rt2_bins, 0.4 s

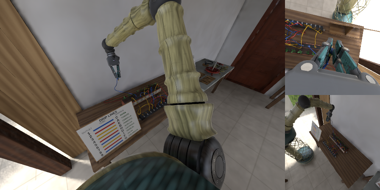R 734 -403 460, -42 12 -90, 25 97 1, 12. Base. Head -45 42. Camera 111 -61 858, 52 -53 -67, -71 -70 0

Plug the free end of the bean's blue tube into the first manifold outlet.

0 69 91 141 116 84 146 255 128 128 128 128 128
